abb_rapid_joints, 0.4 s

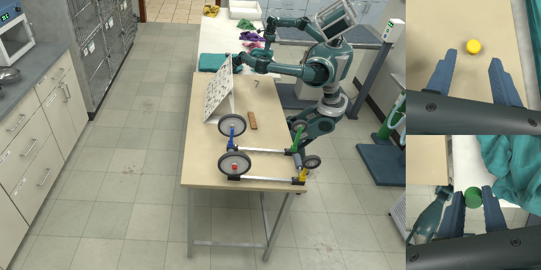R joints 101 35 -85 93 -81 100 15, 477 -144 1002, 1 0 -100, 70 -71 0, 22. L joints 91 21 -107 71 -130 60 82, 694 155 878, 68 17 -71, 24 -97 0, 41. Torso joints 328. Base. Camera -105 1838 1882, 36 -66 -66, -86 -51 4
T_ROB_R: MoveAbsJ [100.8,34.6,-85.4,93.4,-80.6,100.0,15.4], vmax, fine, tool0;
T_ROB_R: g_MoveTo 21.7;
T_ROB_L: MoveAbsJ [91.2,21.3,-107.3,71.2,-129.8,60.2,81.7], vmax, fine, tool0;
T_ROB_L: g_MoveTo 40.8;
Set_torso [327.9];
Set_base [0.0,0.0,0.0];

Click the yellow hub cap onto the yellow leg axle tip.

T_ROB_R: g_MoveTo 1.3;
T_ROB_L: MoveAbsJ [88.4,18.7,-107.2,63.3,-129.4,55.7,78.2], vmax, fine, tool0;
Set_base [0.1,0.2,0.0];
